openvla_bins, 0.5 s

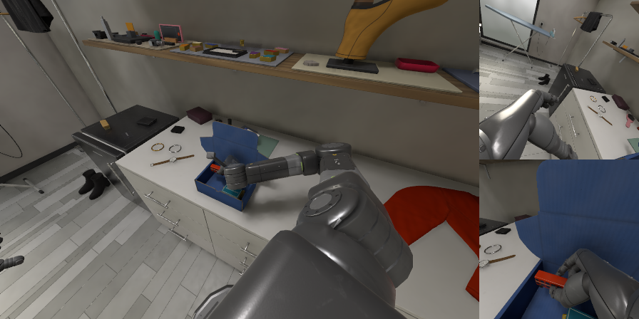R -83 44 718, -52 37 77, 40 -69 61, 8, tips 16 29 124, 16 60 126, 7 45 63, -10 43 56, -22 42 51. L -467 177 313, 39 -16 91, 92 18 -36, 96, tips 15 12 123, 21 -106 124, 4 -106 125, -13 -107 122, -28 -104 102. Base. Head -46 43. Camera 1411, 2 -72 -69

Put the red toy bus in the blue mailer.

127 162 160 128 128 128 0 128 128 128 128 128 128 128 128 128 128 128 128 128 128 128 128 128 128 128 128 128 255 128 128 128 128 128 128 128 128 128 128 128 128 128 128 128 128 128 128 128 128
